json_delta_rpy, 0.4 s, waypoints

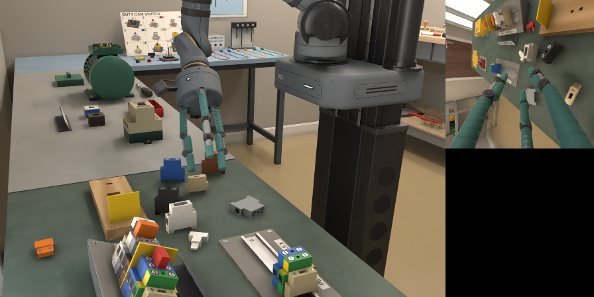R 458 212 112, 17 74 -65, 78 -51 -37, 56. Base. Camera 756 975 437, -37 -86 -35, -92 40 1

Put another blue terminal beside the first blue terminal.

{"arm": {"position": {"x": 16.6, "y": -156.1, "z": -1.5}, "rotation": {"roll": 0.0, "pitch": 0.0, "yaw": -6.7}}, "base": {"forward": 0.0, "left": 0.1, "turn_left": 0.0}}
